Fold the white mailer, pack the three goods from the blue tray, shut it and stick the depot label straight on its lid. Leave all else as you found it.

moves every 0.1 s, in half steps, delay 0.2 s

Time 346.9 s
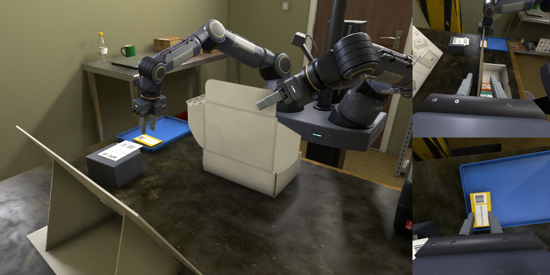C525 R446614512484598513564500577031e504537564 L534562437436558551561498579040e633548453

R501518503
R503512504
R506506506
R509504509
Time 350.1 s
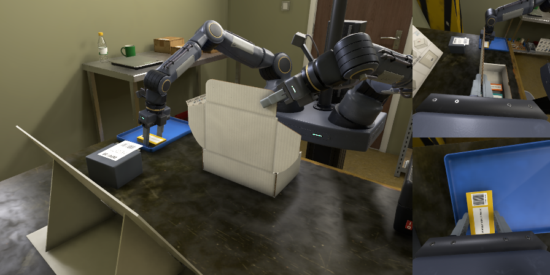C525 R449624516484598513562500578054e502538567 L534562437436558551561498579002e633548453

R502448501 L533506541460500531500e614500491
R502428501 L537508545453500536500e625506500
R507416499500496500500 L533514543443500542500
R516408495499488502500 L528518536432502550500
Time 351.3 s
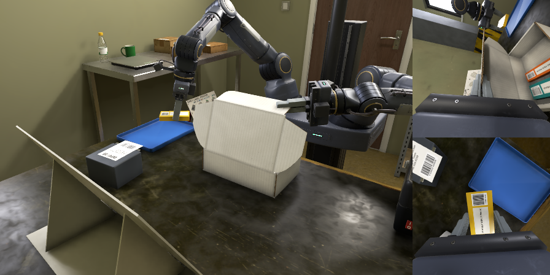C525 R473597507479598500499500600054e513518577 L546569452401510505511598514002e682571452

R604500456501430498500e501500494 L486480476546500466526e481398485
R604502443499442497500e497512471 L490474465568500450500
R604506431499454497500e502516451 L503474454571496445527
R602506421500466500500e510518432 L528480445556488448500
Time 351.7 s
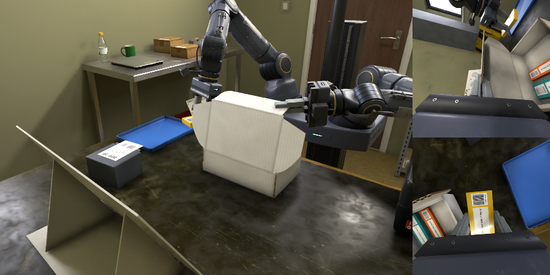C525 R494597498482598489446499584054e515515578 L544569450401509506510599513002e680575451

R598512421500474500500e512522424 L546486441539482449527
R582528438500480500500e510528431 L549492443530478446500
R558538456498486499500 L540498447525474438500
R527526480 L528508456518474434500
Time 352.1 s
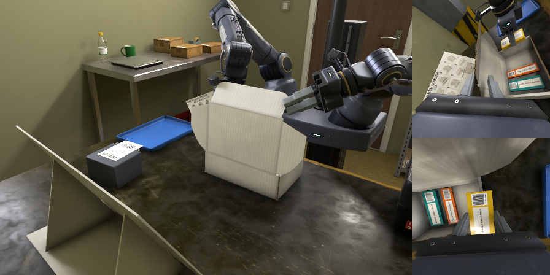C525 R517599480487598485424500565054e516519566 L549565436413548509544571555030e675553453

R507506495497498501500 L520512463513476430500
L516518466511476426500
R498498504500500500500 L513516473509478434503
L508510486503486461500
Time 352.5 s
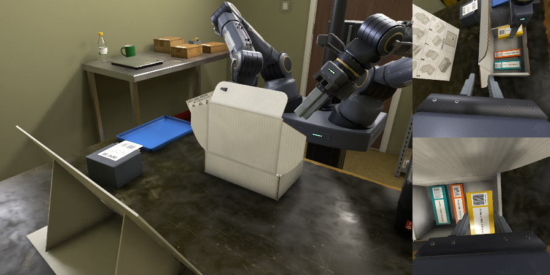C525 R522604476487598483421500561054e517522559 L555567427443582504559537572030e661534457

hold
L504502502499500497500
hold
hold
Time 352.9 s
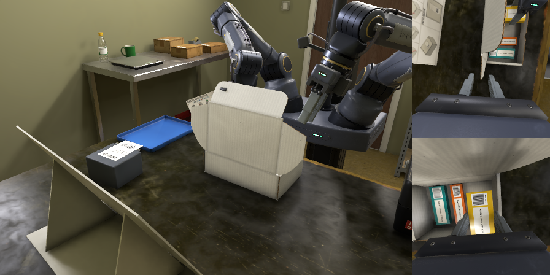C525 R522604476487598484421500561054e517522559 L557568424464593502559521578033e645530459

hold
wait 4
R499500502
hold
hold
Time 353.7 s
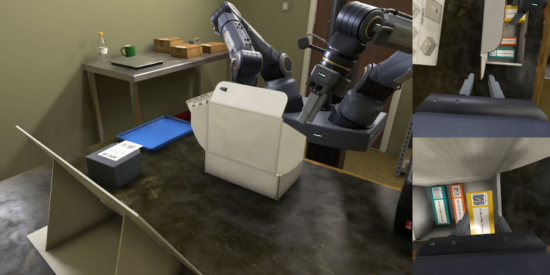C525 R522604476487598484421500561054e517522559 L556569424465593502560521577033e645530459

hold
R500506484
R499518465
R498540470500498500500 L499500502
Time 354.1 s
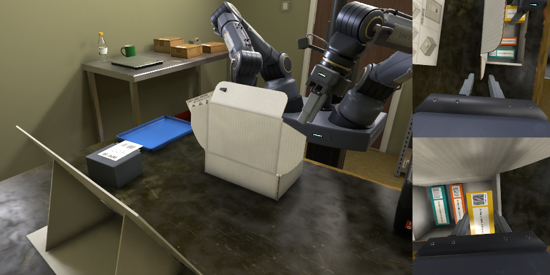C525 R522604476487598484421500561054e517522559 L556569424465593502560521577033e645530459

R498554487
R498564499
R498562499
R500550500e491530484
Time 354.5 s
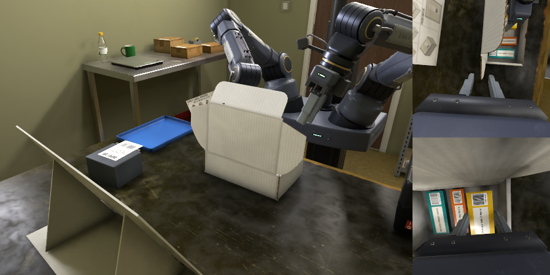C525 R521612470487598484420500560054e517527553 L556569424465593502560521577033e645531459

R500534500
R499522502
R499512502500500500510
R501506503500500500507
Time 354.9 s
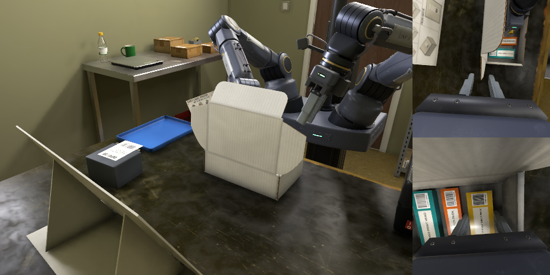C525 R521623470487598484420500561054e515532550 L556569424465593502560521577033e645531459

L501498503
hold
R501494503
R501478503
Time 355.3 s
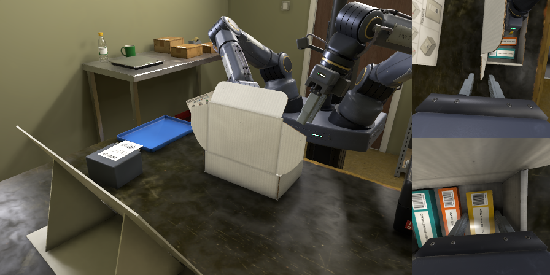C525 R521625470487598484420500560061e515533549 L556569424465593502560521577033e645531459

R501458503
R502434501
R500414500
R498404504e508468523
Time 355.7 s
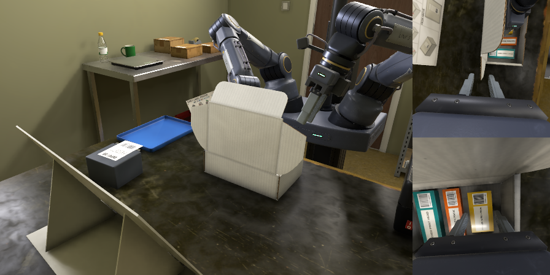C525 R521619470487598484420500560061e516531550 L556569424465593502560521577033e645531459

R491406513499494502496e502470530
R466420541498474504500e485468560
R440430568496452507490e472468594
R427436579495434509500e468476610
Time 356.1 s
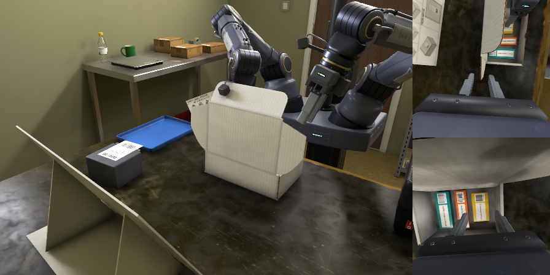C525 R519600471487598482418500557061e518524556 L556569424464593503560521577033e645530459

R429434571494422511490e472486606
R439426553493410512500e475498587
R453424531493406512494e476512557 L502502501
R457422513492402514500e475524530 L505520498
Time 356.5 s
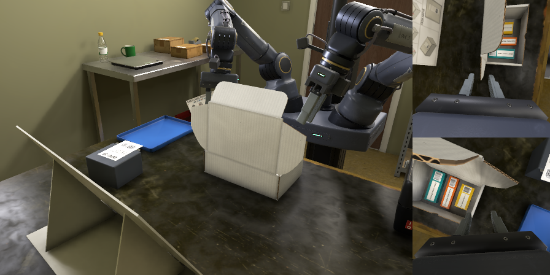C525 R506588485491596474402496519044e512518577 L556569424465593502560521577033e645531459

R458428498492404514495e472534501 L507536495
R460448465493414512500 L507530495500498500500
R464476437494430511500
R475512429496448507500
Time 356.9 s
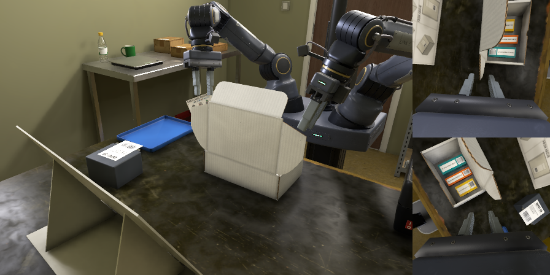C525 R497572489502594467413486453033e507522586 L557573423465594502560521577033e646532458

R486534438499466506500
R493530462500482504500
hold
R502498501
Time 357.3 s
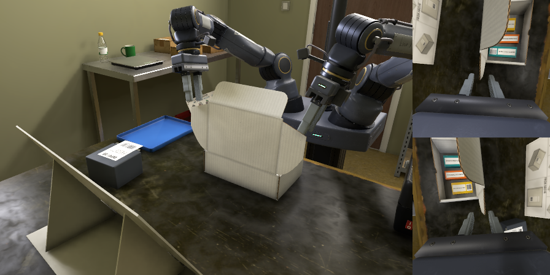C525 R490573475511594467440480423033e504532570 L557574423465593502559521578033e646532458

hold
hold
R502500501
hold
L502498501
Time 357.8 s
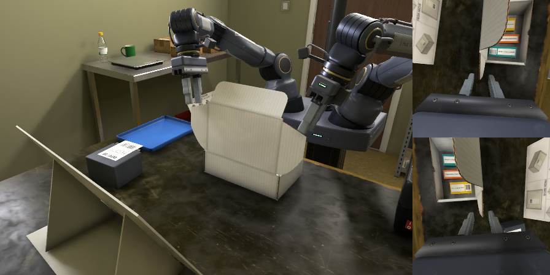C525 R490574474511594467441480422033e504534568 L557574423465593502559521578033e646532458

hold
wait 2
R506516494512500491497 L495516502512500491497
R508530489523500483500 L492532502523500483500
R507530488518500487500 L490530501519500485500
